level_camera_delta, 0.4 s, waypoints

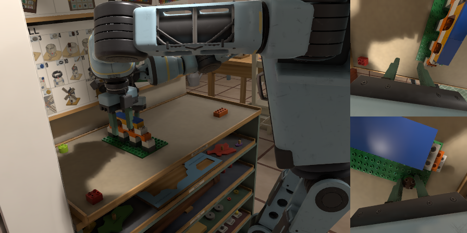R -192 467 1035, -4 98 -18, -98 0 18, 31. L -182 373 828, 0 100 1, 66 0 75, 47. Base. Camera 1305, -2 38 92, 100 5 0

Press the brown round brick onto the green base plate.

R501511500501500499470 L499500501500500500500
